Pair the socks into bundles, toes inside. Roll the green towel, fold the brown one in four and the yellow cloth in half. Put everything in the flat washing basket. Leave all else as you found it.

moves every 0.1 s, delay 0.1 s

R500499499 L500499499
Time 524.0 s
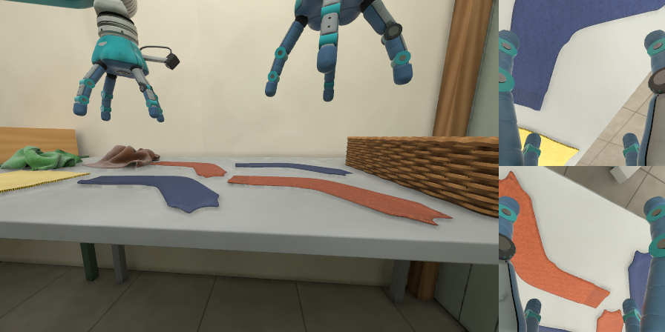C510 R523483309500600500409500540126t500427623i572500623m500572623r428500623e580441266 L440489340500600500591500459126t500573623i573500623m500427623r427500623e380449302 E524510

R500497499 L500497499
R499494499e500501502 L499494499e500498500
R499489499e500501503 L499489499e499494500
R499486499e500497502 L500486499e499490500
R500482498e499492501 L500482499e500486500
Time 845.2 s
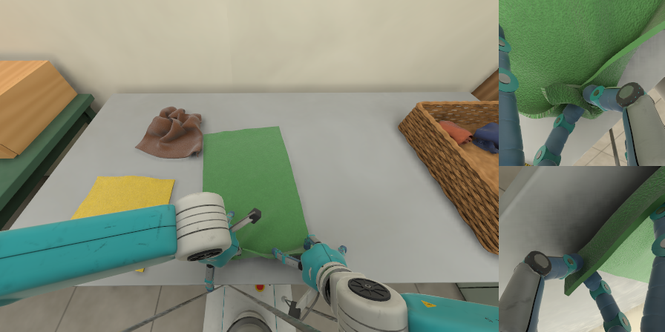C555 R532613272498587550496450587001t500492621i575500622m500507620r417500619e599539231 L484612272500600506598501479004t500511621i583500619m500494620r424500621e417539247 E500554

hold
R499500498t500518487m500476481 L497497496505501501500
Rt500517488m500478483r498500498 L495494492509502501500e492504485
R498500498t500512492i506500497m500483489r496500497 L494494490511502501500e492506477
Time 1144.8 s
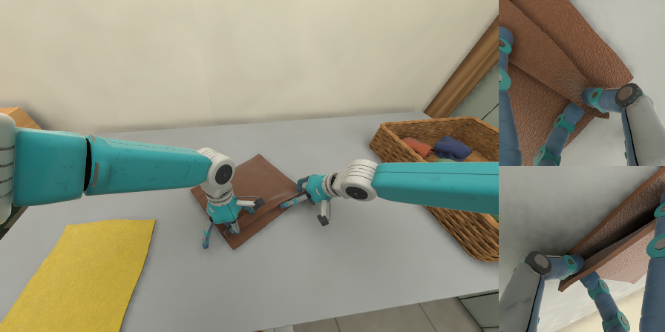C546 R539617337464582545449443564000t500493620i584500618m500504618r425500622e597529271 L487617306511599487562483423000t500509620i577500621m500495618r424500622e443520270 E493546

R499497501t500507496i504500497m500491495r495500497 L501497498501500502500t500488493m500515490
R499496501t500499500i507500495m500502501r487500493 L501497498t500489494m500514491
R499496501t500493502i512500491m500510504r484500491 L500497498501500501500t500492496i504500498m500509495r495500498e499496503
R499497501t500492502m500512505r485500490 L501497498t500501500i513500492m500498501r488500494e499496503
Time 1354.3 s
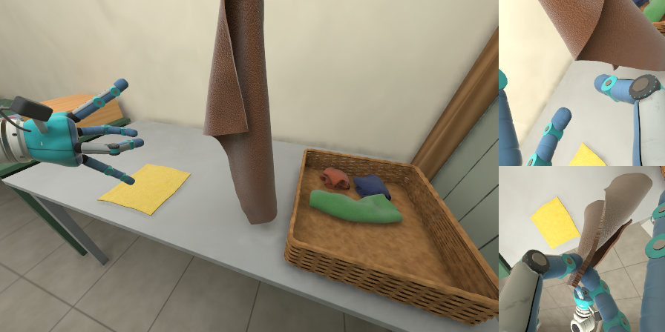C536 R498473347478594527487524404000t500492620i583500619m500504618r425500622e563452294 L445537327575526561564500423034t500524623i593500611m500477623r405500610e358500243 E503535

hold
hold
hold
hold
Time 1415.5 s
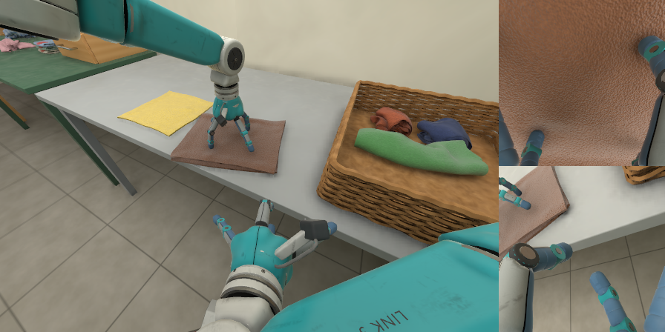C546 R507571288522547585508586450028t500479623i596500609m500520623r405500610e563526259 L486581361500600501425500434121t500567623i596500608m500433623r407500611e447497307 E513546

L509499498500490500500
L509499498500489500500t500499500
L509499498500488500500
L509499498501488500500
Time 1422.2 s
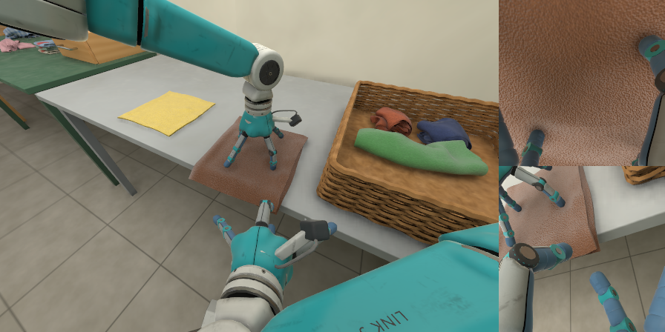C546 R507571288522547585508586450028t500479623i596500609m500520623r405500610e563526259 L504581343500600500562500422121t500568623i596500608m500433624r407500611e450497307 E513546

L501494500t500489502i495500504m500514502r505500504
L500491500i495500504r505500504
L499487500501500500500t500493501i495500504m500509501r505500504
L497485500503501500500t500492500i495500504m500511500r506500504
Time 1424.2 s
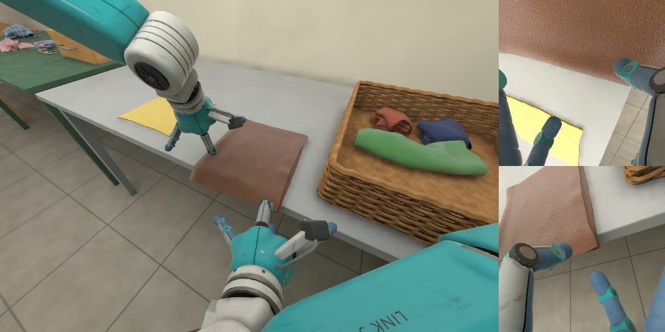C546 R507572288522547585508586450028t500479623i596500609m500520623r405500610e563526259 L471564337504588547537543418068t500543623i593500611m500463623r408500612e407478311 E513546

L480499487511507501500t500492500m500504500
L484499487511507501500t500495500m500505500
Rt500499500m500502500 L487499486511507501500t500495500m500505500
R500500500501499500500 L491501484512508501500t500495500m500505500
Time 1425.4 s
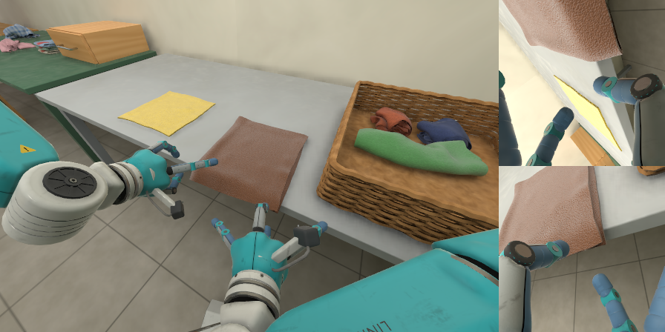C546 R506577290517541589511589456035t500476623i596500609m500524623r405500610e562527258 L459572321523552582512582444031t500523622i594500610m500479621r407500612e397498302 E513546

R497508503503497500500 L503514495508505500500t500502501m500496502
R497508503503497500500 L504514496507504500500i503500497r497500497e504519491
R497508503503497500500 L505515495507504501500e500522487
R497509503503497500500 L506515495507504501500r497500497
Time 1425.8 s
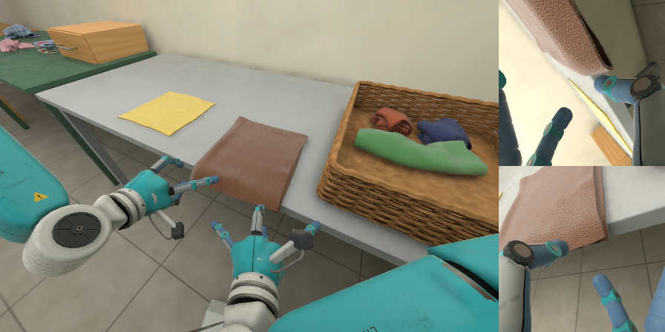C546 R505581292513538592513591460036t500475623i596500609m500524623r405500610e561528257 L460578318530541586507589455034t500524622i594500611m500477623r407500612e399506298 E513546

R498509504503497500500 L506515496506504500500i502500498r497500497
R499505503 L504509498
R499501500 L501502499501501500500
Li502500498
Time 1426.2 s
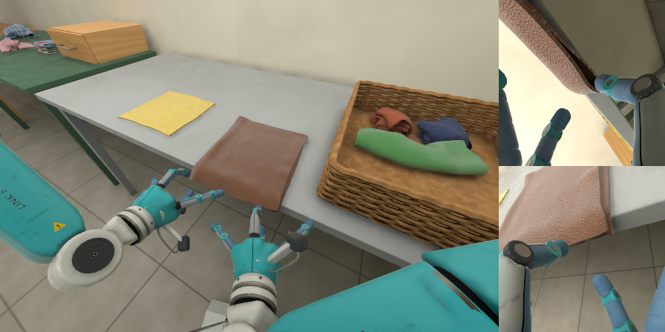C546 R504584294510534593514592465036t500475623i596500609m500524623r405500610e560529255 L462584317534534588504593462036t500525623i593500611m500475623r407500612e401513294 E513546

hold
R501499500t500498500m500503500 L500499500t500502500m500498500
R502501505 L501502503i502500498
R503502509t500497500m500503500 L503504507t500504500m500496500
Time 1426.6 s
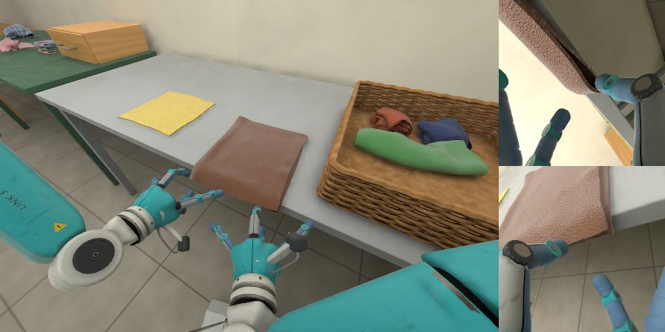C546 R504585295510535593514592464039t500474623i596500609m500526623r405500610e560529256 L462585318534534588504593463039t500526623i592500612m500474623r407500612e401513294 E513546

R503502511t500497500m500503500 L503504509i502500498
R503502510t500497500m500503500 L503503509t500504500i502500498m500495500
R503501510t500496500m500504500 L503502508t500503500
R503500509 L504501508t500503500m500497500
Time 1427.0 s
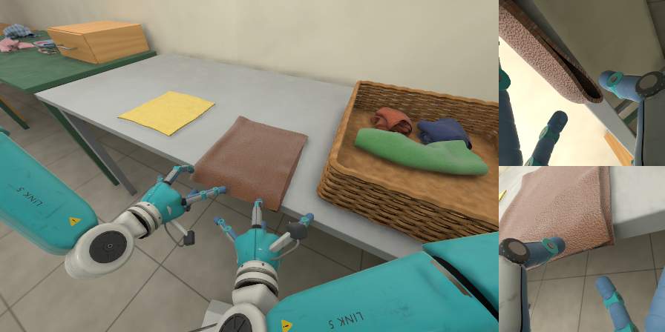C546 R505586299510535593514592464046t500470623i596500609m500530624r405500610e560528257 L464587321534534588504593463048t500531623i590500614m500470623r407500612e403514294 E513546

R504500509 L503500509
R504499510t500499500m500502500 L503499509m500499500
R504498510 L504498509e506497504
R503498509t500499500 L504498509m500499500e507497505
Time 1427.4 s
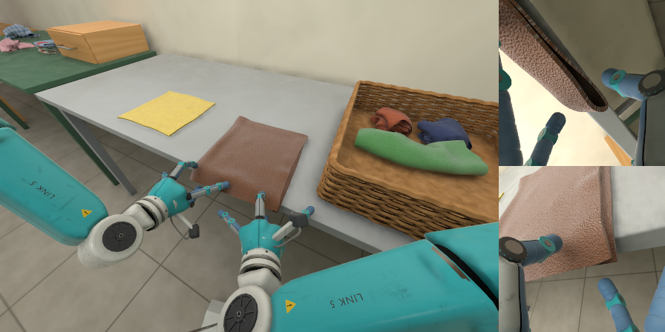C546 R506586303510535593514592464050t500468623i596500609m500532624r405500610e561527257 L465587325534534588504593463051t500532623i590500614m500468623r407500612e403513295 E513546

R502499507 L504498507
R502498505t500501500m500499500 L502497504i506500495m500501500
R501496501 L500496502t500497500i505500496m500506499r497500497
R500495499r498500498 L500495500i504500496m500503500r496500497
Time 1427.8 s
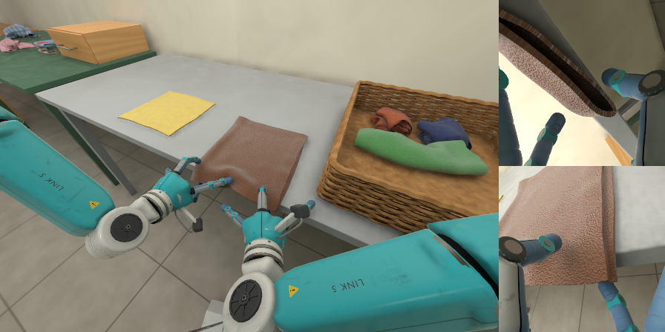C546 R507585306510535593514592464050t500468623i596500609m500532624r405500610e562526259 L466586328534534588504593463050t500532623i594500611m500469623r408500612e405512297 E513546

R499494497t500504499i499500501m500493498r499500499 L500493499t500496499i502500498m500506498r497500497
R499493496t500504500i501500500m500496500r498500498e500496504 L499492498t500498500m500502500r496500497
R499493496t500505499i499500501m500493498r499500499 L498493496t500497500m500505499
R499494495t500510497i497500502m500485495r501500500 L498494495t500492497i500500499m500512496r499500499
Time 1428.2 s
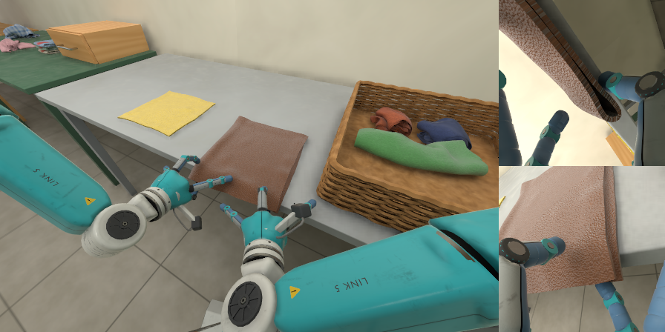C546 R507583305510535593514592464041t500473623i596500609m500527623r406500611e562525260 L466584327534534588504593462041t500528622i594500611m500474622r406500611e404510297 E513546

R499495495t500502500i500500499m500498500r498500498 L498495496t500497501i503500498m500503501r497500498
R499496496t500506499i500500499m500493498r498500498 L498496496t500499500m500500501
R500497498t500499502i504500497m500503503r496500496 L499497498t500493498i502500498m500509497r499500499
R501497500t500501500i503500497m500497500 Lt500499501i503500497m500499501r498500498
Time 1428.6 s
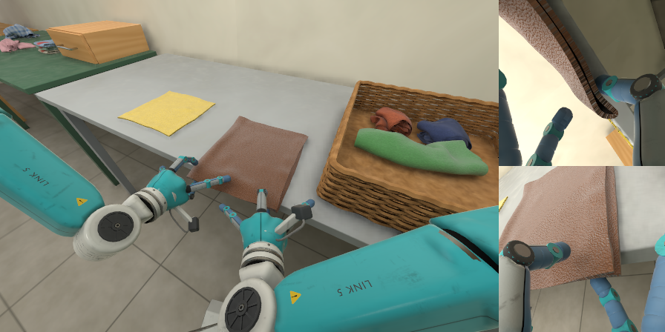C546 R507582303510535593514592464028t500478622i592500612m500520621r408500612e563525260 L465582326534534588504593463033t500524622i594500611m500478622r405500610e403510297 E513546

R501498503t500506497i501500499m500490496r499500499 L500498501t500497500i502500498m500505499r501500501
R501498504t500501500i503500497m500499500r496500497 L500498501t500502502i504500497m500496503r499500499
Rt500504499i502500498m500495498r498500498 L500498501t500498499i503500497m500504499r501500500
R501499500t500497502i505500496m500507503r495500496 Lt500501501i503500497m500497502r499500499
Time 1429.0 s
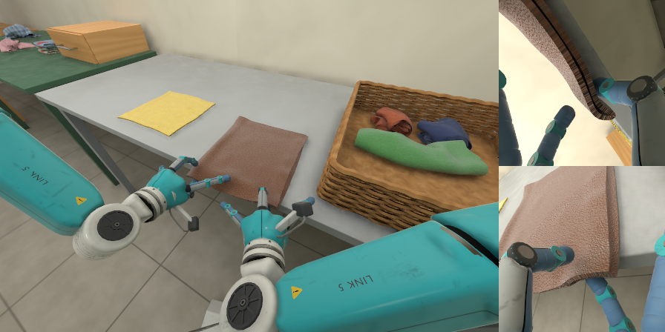C546 R507582304510535593514592464021t500481621i592500613m500516620r407500612e563524261 L465582326534534588504593463027t500521622i594500610m500481622r405500609e403510297 E513546

Rr497500497 Lm500497501
R500499500t500497502 Lt500501501
Rr497500497
hold
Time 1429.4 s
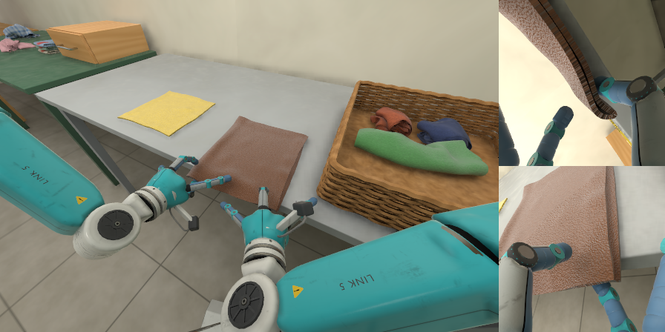C546 R507582305510535593514592464030t500478623i596500609m500521623r407500612e563524261 L465582326534534588504593463030t500522623i596500608m500478623r404500608e403510297 E513546

Rt500501500 Lt500499500m500501500
R500497499t500504498i500500499m500495498r497500497 L501497499t500496499i499500501m500507498r502500502
R500495498t500503500m500498501 L501495500t500497500i501500500m500503500r500500501
R500495499t500503499m500497499 L500495500t500496499i499500501m500505498r501500501
R500495499t500507497i499500500m500491496r499500499 L500496500t500498501i500500499m500501501r500500499
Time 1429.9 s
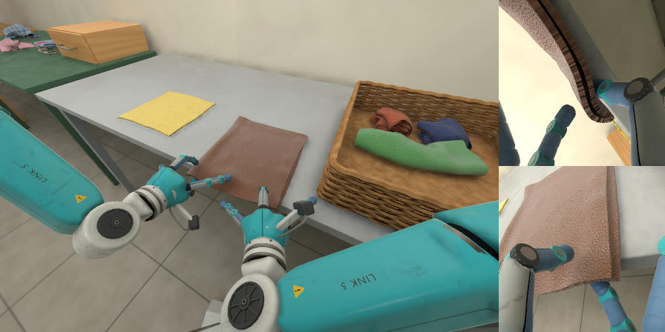C546 R507581304510535593514592464024t500482623i593500611m500519623r408500612e563524261 L466581326534534588504593463023t500518623i596500608m500482622r404500609e402509298 E513546

R500496500t500501500i503500497m500499500r496500496 L501496501t500497499i499500501m500504499
R501497501t500504499i503500498m500493498r497500498 L501496502t500498500i502500498m500501501
R502498503t500499502i505500495m500503503r495500496 L501497502t500496498i502500498m500505498r498500498
R502498504t500502499i504500496m500497499r497500497 L501498502t500500501i502500498m500500501r497500497
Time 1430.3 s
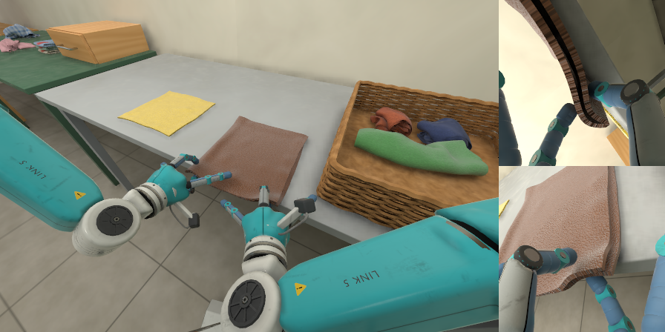C546 R508580305510535593514592464015t500486622i593500611m500514621r406500611e564523262 L466580327534534588504593463017t500515622i594500610m500485622r407500611e402508298 E513546

Rt500509496i499500500m500487494r501500500 Lt500498499m500504498r497500497
Rt500501500i502500499m500498500r499500499 Lt500502501m500498501
Rt500503499i499500502m500494498r499500499 L500499500t500501501i503500497
Rt500496502i502500499m500504502r496500496
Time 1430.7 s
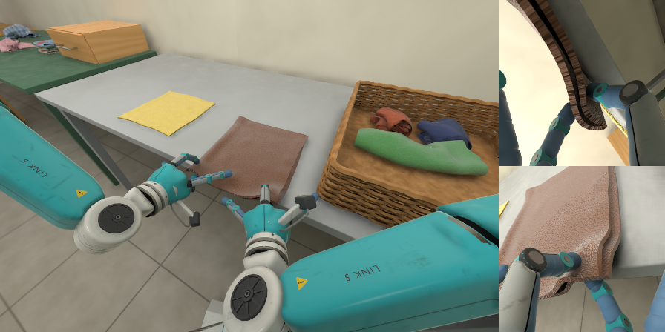C546 R508580306510535593514592464007t500489621i595500609m500510620r408500612e564523262 L466580327534534588504593463015t500515622i594500611m500486622r408500612e402508298 E513546

Rt500500501i497500502m500499500r498500498 Lr495500495
Rt500499501m500501501r499500499 Li502500498
Rm500501501
Rm500502501r499500499 Lr497500497
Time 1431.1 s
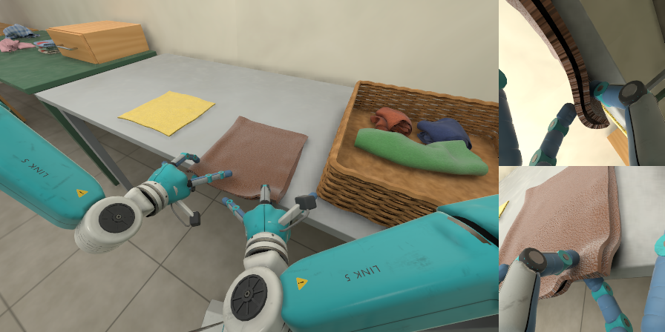C546 R508580306510535593514592464009t500488622i591500613m500510621r409500613e564523262 L466580328534534588504593463018t500516623i593500611m500485623r407500611e402508298 E513546

Rm500501500 Lt500497499m500502499
L500500500t500494497i502500498m500507497r498500499
Rt500503499m500495498 L500501501t500499500i503500497m500501500r496500497
Rt500507497i502500499m500490495r499500499 Lt500495497i502500498m500508496r498500498
Rt500509495i499500500m500487493r501500501 L501499500t500489494i501500500m500516491r502500501
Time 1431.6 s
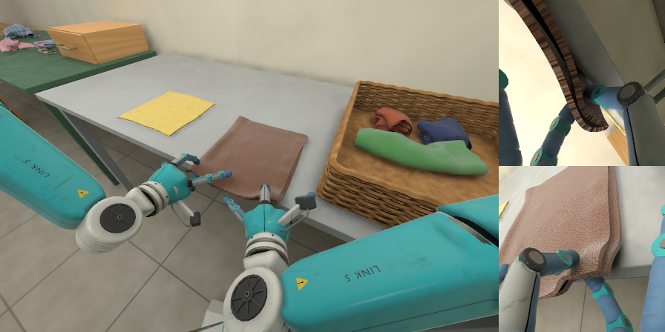C546 R508580306510535593514592464007t500489621i589500615m500509621r410500614e564523262 L466581328534534588504593463011t500513622i592500612m500488622r405500610e403509298 E513546

Rt500510494i498500501m500486491r502500501 Lt500482489i498500502m500524483r505500504
Rt500516489i497500502m500477483r501500501 Lt500482488i496500503m500524481r505500504
Rt500518487i494500504m500474479r502500501 Lt500482487i495500504m500524480r504500503
Rt500518487r504500502 Li495500504
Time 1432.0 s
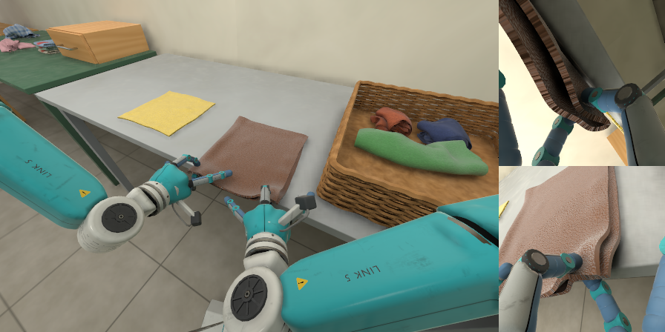C546 R508580306510535593514592464002t500492620i587500616m500507619r413500616e564523262 L467581328534534588504593463002t500508620i591500613m500493619r412500615e403509298 E513546

Ri495500503 Li496500503r502500501
Ri496500502r505500503 Lm500525481
Rr506500503
Ri497500502 Lr498500499
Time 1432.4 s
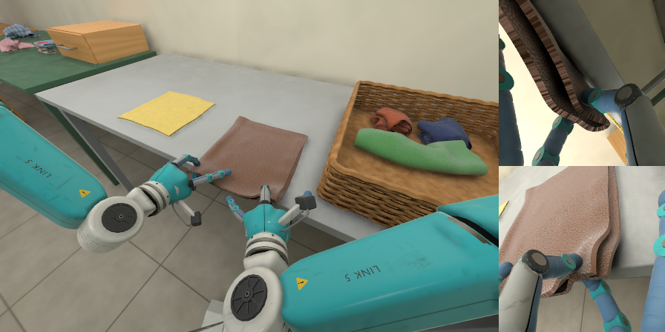C546 R508580306510535593514592464001t500492620i581500619m500506619r417500618e564523262 L467581328534534588504593463002t500508620i586500617m500493619r417500619e403509298 E513546

Ri497500502r504500502 Lt500482487
Ri497500501r504500502 Lm500525480
Ri499500500
hold
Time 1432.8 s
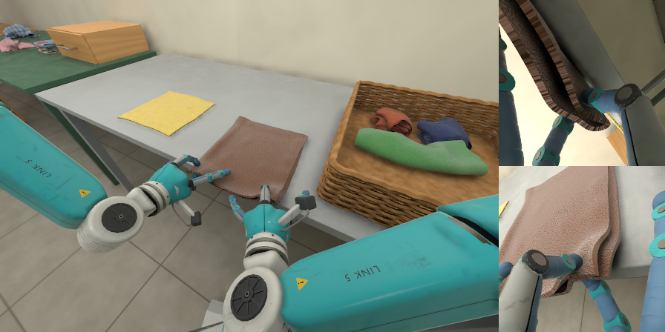C546 R508580306510535593514592464001t500492620i577500621m500506619r423500621e564523262 L467581328534534588504593463002t500508620i585500617m500493619r416500618e403509298 E513546

Ri498500500
hold
Ri498500501
hold
hold
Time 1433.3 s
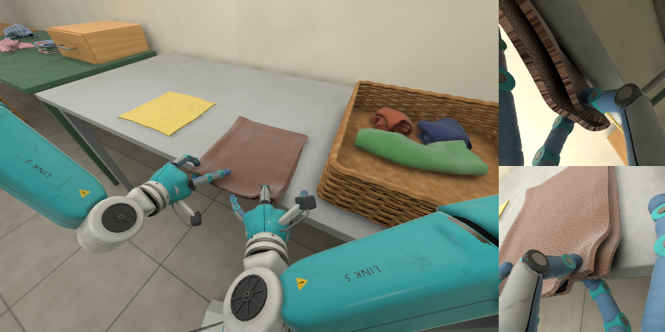C546 R508580306510535593514592464001t500492620i575500622m500506619r425500622e564523262 L467581328534534588504593463002t500508620i585500617m500493619r415500618e403509298 E513546

hold
hold
hold
hold
R500498500
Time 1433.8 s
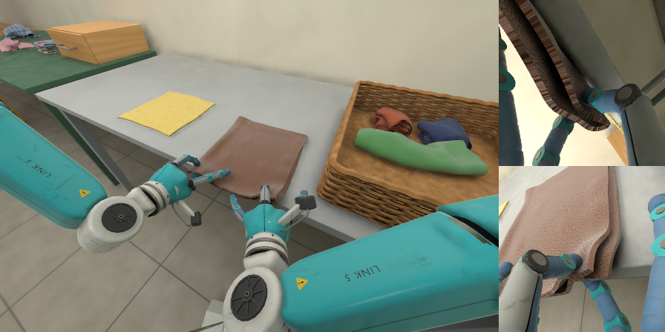C546 R508580306510535593514592464001t500492620i575500622m500506619r425500622e564523262 L467581328534534588504593463002t500508620i585500617m500493619r415500618e403509298 E513546

R501494501499499500500 L500494500499499501500
R501489502498499501500 L500489501498499501500e500490506
R502487502497500501500 L501486502497499501500
R502486503497500500500 L502485502497499502500
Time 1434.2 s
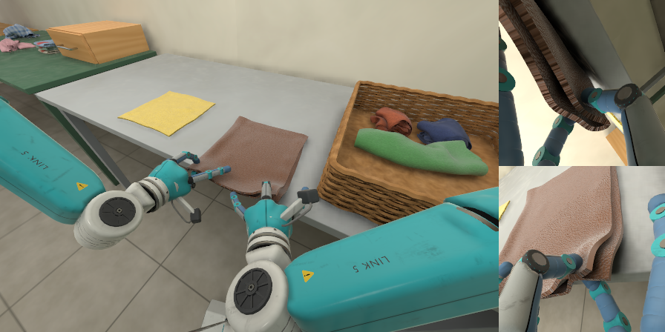C546 R509577306509537592514591462001t500492620i575500622m500506619r425500622e567521264 L467577328533537587503592460002t500508620i585500617m500493619r415500618e402505300 E513546

R503485504497499500500 L502484502497499502500
R503484505496499500500 L501483503497499501500
R503484506496499500500 L502483504497499501500
R504483506497500500500 L502483504497499502500e500484508
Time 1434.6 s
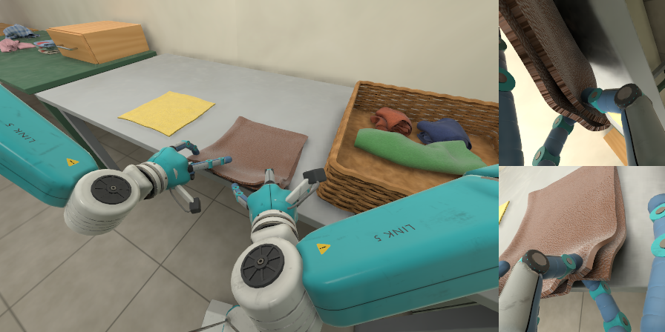C546 R510571308508542591514589458001t500492620i575500622m500506619r425500622e570517267 L467572330531541586502590456002t500508620i585500617m500493619r415500618e401501302 E513546

R505481507496500500500 L503481504496499502500e501481509
R506480508494499500500 L504479504494498502500
R506478509494498500500 L504478505493498503500
R507477510494499500500 L505477506494498503500
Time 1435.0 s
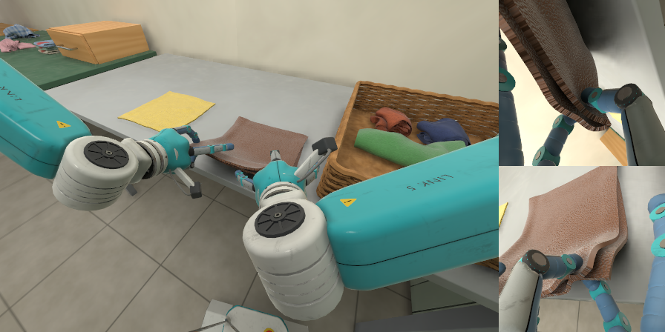C546 R512564312506548587515586451001t500492620i575500622m500506619r425500622e575512271 L469564332528548583500586450002t500509620i585500617m500493619r415500618e401494305 E513546

R509476511493499501500 L506475506494498503500e503476509
R510475512493499501500 L506475506494498503500e504475509
R510475513493499500500 L507475506494498502500e504474508
R509475513493499500500 L507475506494498502500e504476506
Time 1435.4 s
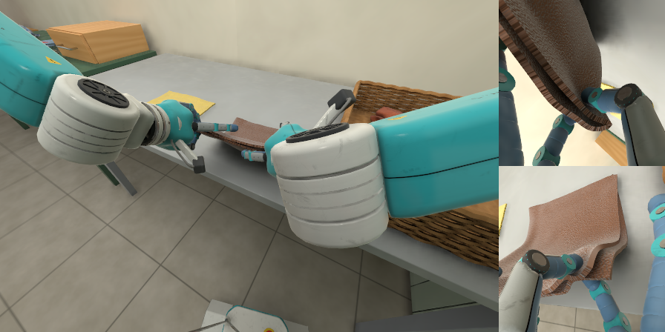C546 R516554317505557582515581443001t500492620i575500622m500507619r425500622e582503275 L471554334523557579498581442002t500509620i585500617m500494619r415500618e401483309 E513546

R509476512494499500500 L506475506494498503500
R510477512494499500500 L507476506494498503500
R510478512493499500500 L507477505493498503500
R510478512493499500500 L507478505493498503500
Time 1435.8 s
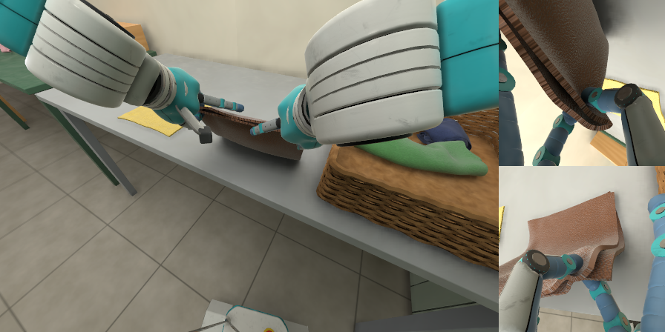C546 R520543323503566575516574435001t500492620i575500622m500507620r425500622e589492278 L474543337518566573496574433002t500509620i585500617m500494619r415500618e404471311 E513546

R509478511494499500500 L507478504494498503500e508477504
R509478511494498501500e511479502 L507479504494498502500e509478503
R510479511493498501500e511478501 L508479503494498502500t500481486
R511478513493499500500 L509478504494498503500
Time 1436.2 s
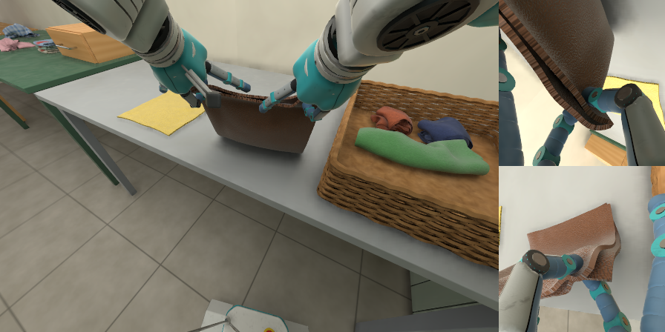C546 R524534328501573568517567428001t500492620i575500622m500507620r425500622e594482278 L478535339514573567495568427002t500509621i585500617m500494619r415500618e407462312 E513546

R510481511493499500500 L509480503494498503500
R510480511494499500500 L509480503494498503500
R510480511494499500500 L509481502493498503500
R510480511493499501500 L508481502493498502500
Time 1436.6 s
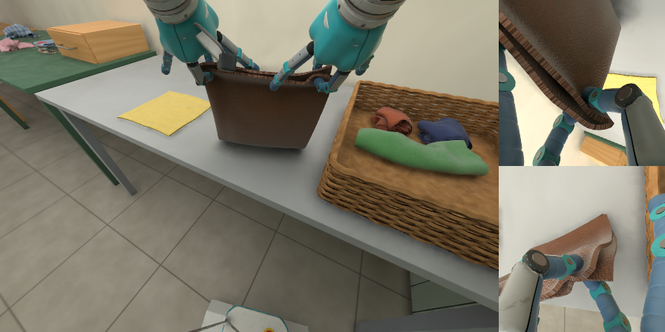C546 R529526333500579561519560422001t500492620i575500622m500507620r425500622e597475278 L482527340508580559494560420002t500509621i585500618m500494619r415500618e411455313 E513546

R510482510493499501500 L508481502494498502500
R509483510494499500500 L509482501494499503500e511485500
R509483510494499500500 L508483501495499503500e511487500
R509484509495499500500 L508484501495498502500e510490500
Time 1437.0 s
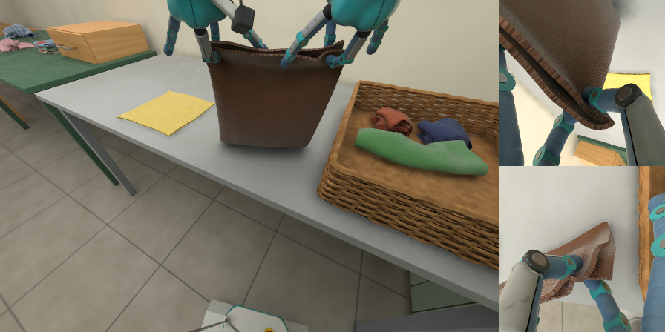C546 R532520337498584554520553417001t500493619i575500622m500507620r425500622e599471278 L485521341505585553494553415002t500509621i585500618m500494619r415500618e414450313 E513546

R509484508495499500500 L508484501495498502500e509492500
R509484509495499500500 L508484501496499502500e509490499
R509485509495499500500 L508485501496499502500
R508486508495499500500 L508486500495499502500
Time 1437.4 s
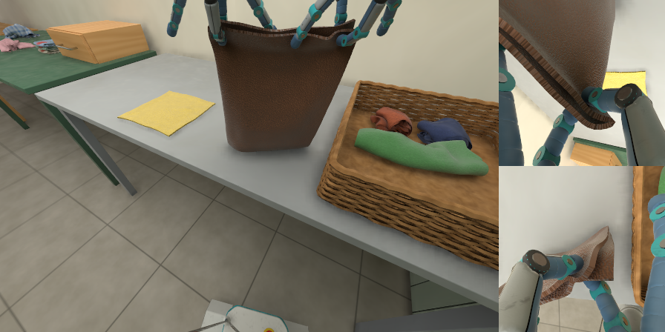C546 R536513342497589546521545413001t500493619i575500622m500507620r425500622e599465278 L489514342500589546495546411002t500509621i585500617m500494618r415500618e420445313 E513546

R508486508496500500500 L507486501495499502500
R509487508496500500500 L507487500496499502500
R509487508495499500500 L508487499496499502500m500523481
R508488507495499500500 L507488499496499502500
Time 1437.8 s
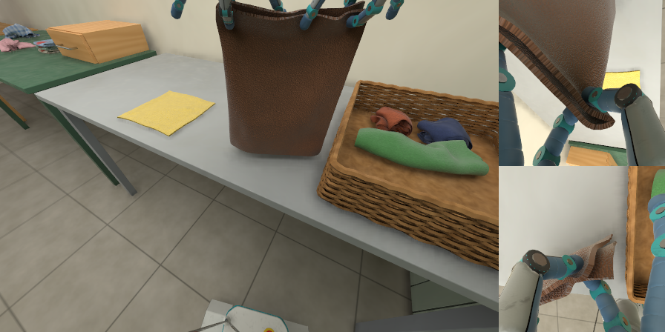C546 R539509345496591540522540411001t500493619i575500622m500507620r424500622e599463278 L492509342498591541495541409001t500509621i585500617m500495618r415500618e423443313 E513546

R505492504 L504493499
L500497498499500501500
hold
L499499498
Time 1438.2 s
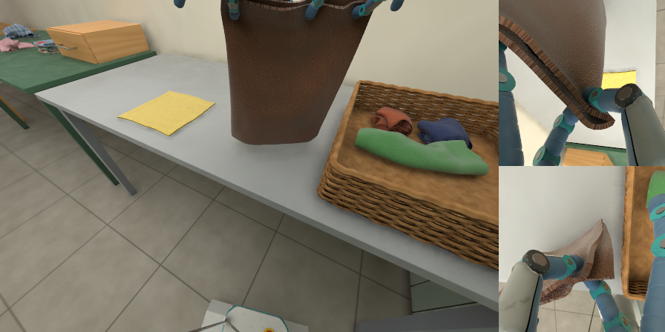C546 R540507346496593537523537410001t500493619i575500622m500507620r424500622e598461279 L494507342496593538496537407001t500509621i585500617m500495618r415500618e426442312 E513546

hold
R501498500
R501494500e500499500 L499496498e497503502
R501488499e500496500 L499490498e496504503
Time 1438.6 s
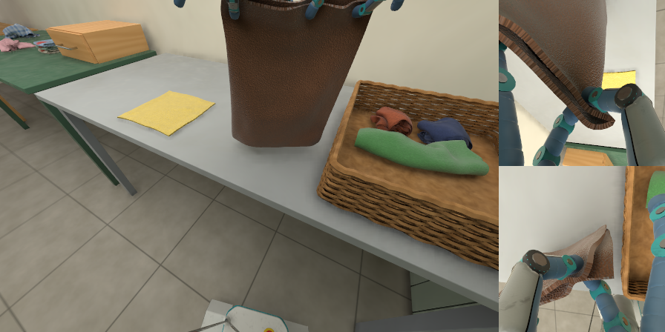C546 R541507346496593537523537410001t500493619i575500622m500507620r424500622e598462279 L494507342496593538496537407001t500509621i585500617m500495618r415500618e426443313 E513546

R501482500e499492500 L499483498e495502503
R501478500e499489500 L498478498e495499503
R501475500e499485500 L499475498e496494503
R501476499e499483500 L499477498e498491502
